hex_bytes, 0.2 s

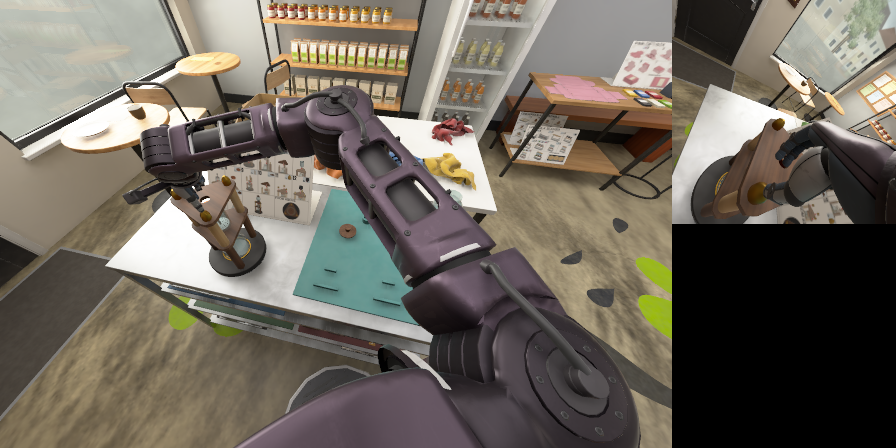R -326 376 362, 1 100 3, -67 -1 74, 30, tips 13 17 105, 20 59 105, 5 59 106, -8 34 56, -18 33 50. Base. Head -28 52. Camera 1506, 0 78 62, 100 0 0

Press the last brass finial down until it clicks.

8087867F8800800800A2C7FE82B7F1800800800800800800800800800800800800800800800800800
